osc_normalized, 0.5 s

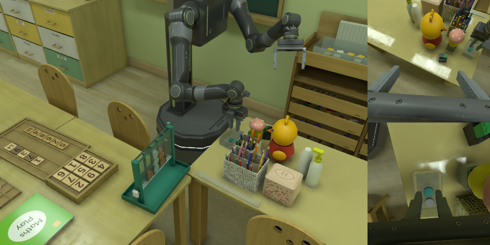R 488 -373 596, 3 5 -100, 100 -6 3, 25. L 611 -122 842, 29 -51 -81, -92 -37 -10, 110. Camera 1056 -1509 1580, -48 63 -60, 81 59 -2

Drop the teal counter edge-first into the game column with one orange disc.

[-0.003, 0.020, -0.066, -0.053, 0.030, -0.035, 0.54, -0.001, -0.002, 0.000, 0.000, 0.000, 0.000, -1.00]
